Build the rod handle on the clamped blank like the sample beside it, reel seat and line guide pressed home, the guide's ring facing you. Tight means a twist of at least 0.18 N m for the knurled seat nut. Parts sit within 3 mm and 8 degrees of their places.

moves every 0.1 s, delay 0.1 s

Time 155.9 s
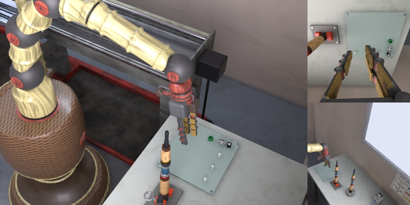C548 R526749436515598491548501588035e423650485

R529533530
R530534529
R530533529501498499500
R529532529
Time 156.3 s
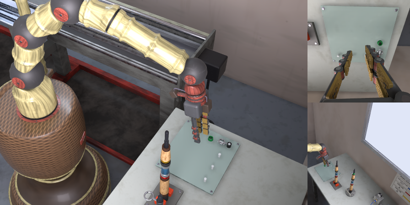C548 R541765450515599492546500589035e437658487

R525529527500498499500
R521527523
R516522519
R512517515
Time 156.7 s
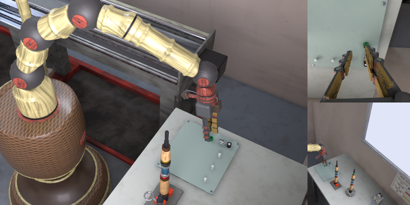C548 R549776459515598492545501589035e444664489

R507510510
R503505506
R501502502
hold
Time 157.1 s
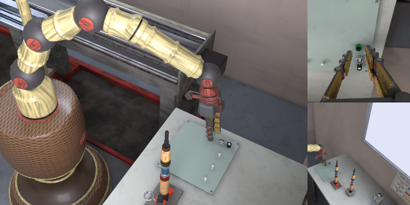C548 R552781463516598492545500589035e448667490

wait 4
R499498499
hold
hold
R498498499
hold
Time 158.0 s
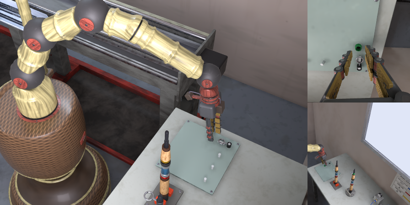C548 R553781463516598492545500589035e449667490

hold
R499501500
R499504500
R498508500
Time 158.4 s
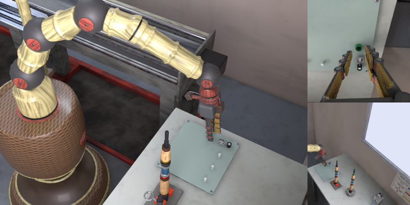C548 R552782463516598492545500589035e449668490

R498509500500500500478
R498508500
R499505499
hold
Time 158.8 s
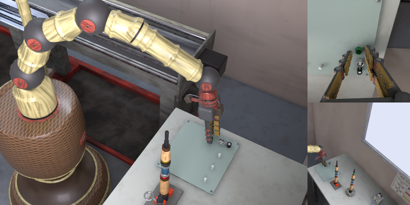C548 R552785463516598492545500589035e450669490

hold
hold
hold
hold
